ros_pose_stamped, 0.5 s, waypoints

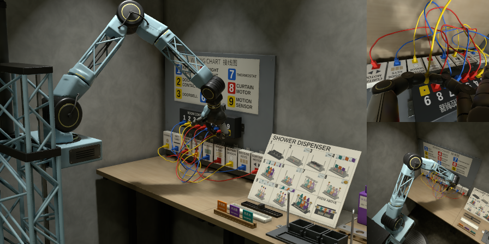R 762 -193 228, 43 30 -85, 0 94 33, 7, tips 0 -18 157, 30 127 155, 0 12 160, -30 124 157. Base. Camera -885 -1632 700, 69 70 -18, 71 -70 0
pose: {position: {x: 0.7619, y: -0.1934, z: 0.2285}, orientation: {x: 0.040, y: 0.961, z: 0.165, w: 0.219}}
gripper: {position: 0.0070}
thumb: {thumb_x: 0.0000, thumb_y: -0.0178, thumb_z: 0.1567}
index: {index_x: 0.0303, index_y: 0.1266, index_z: 0.1552}
middle: {middle_x: 0.0000, middle_y: 0.0125, middle_z: 0.1599}
ring: {ring_x: -0.0303, ring_y: 0.1245, ring_z: 0.1566}
base: {forward: 0.0000, left: 0.0000, turn_left: 0.000}

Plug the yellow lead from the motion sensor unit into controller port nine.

pose: {position: {x: 0.7998, y: -0.1967, z: 0.2294}, orientation: {x: 0.050, y: 0.962, z: 0.162, w: 0.215}}
gripper: {position: 0.0000}
thumb: {thumb_x: 0.0000, thumb_y: -0.0100, thumb_z: 0.1521}
index: {index_x: 0.0303, index_y: 0.1267, index_z: 0.1551}
middle: {middle_x: 0.0000, middle_y: 0.0011, middle_z: 0.1536}
ring: {ring_x: -0.0303, ring_y: 0.1240, ring_z: 0.1570}
base: {forward: 0.0000, left: -0.0001, turn_left: 0.000}
